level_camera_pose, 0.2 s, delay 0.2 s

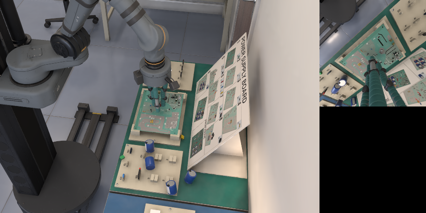R -4 907 854, 5 100 3, 10 -3 99, 21. Base. Camera 1775, 0 73 68, 100 0 0
R499727464505600503510497599021 B500500500

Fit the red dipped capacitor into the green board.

R499727464503600502514497599019
